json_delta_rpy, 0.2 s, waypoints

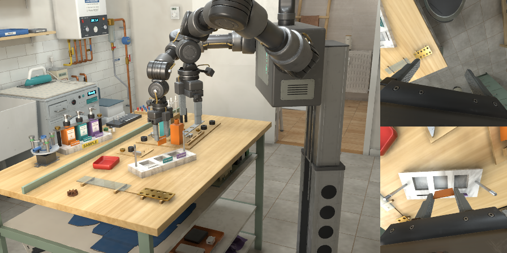R 544 -119 129, 0 0 -100, -66 -75 0, 49. L 421 291 335, 0 0 -100, -39 92 0, 110. Base. Camera 430 1583 709, -1 -95 -30, -100 2 -3

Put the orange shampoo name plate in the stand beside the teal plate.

{"right": {"position": {"x": 22.1, "y": 54.9, "z": -24.2}, "rotation": {"roll": -0.2, "pitch": -0.5, "yaw": -6.0}, "grip": 0.39}, "left": {"position": {"x": -0.2, "y": 0.0, "z": 0.0}}}
